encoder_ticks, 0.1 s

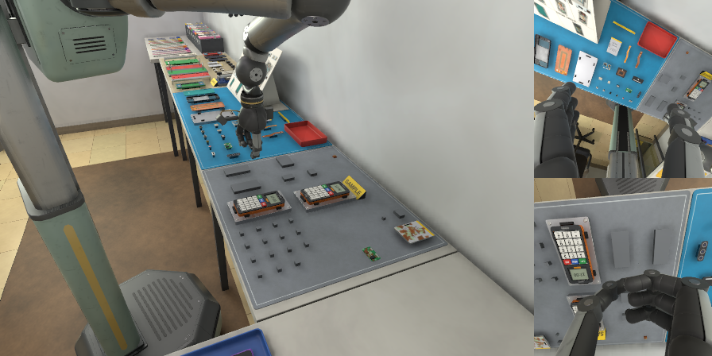R joints 90 54 -117 129 -68 -17 90, 366 -248 114, 1 0 -100, 33 94 1, 0, tips 0 0 144, 23 10 109, 0 14 113, -23 9 111. L joints 130 4 -125 74 -72 47 -115, 595 52 429, 0 0 -100, 0 -100 0, 126, tips 0 76 145, 23 -74 147, 0 -74 147, -23 -74 147. Torso joints 881. Base. Camera -113 -866 557, 54 63 -56, 76 -65 0
3073,2667,719,3511,1273,1858,3077,0,0,0,144,23,10,109,0,14,113,-23,9,111,3527,2093,624,2889,1229,2578,738,126,0,76,145,23,-74,147,0,-74,147,-23,-74,147,881,0,0,2048

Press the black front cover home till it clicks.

3073,2670,719,3512,1273,1858,3075,0,0,-1,144,23,11,108,0,13,109,-23,11,108,3527,2093,624,2889,1229,2578,738,126,0,76,145,23,-74,147,0,-74,147,-23,-74,147,881,0,0,2048
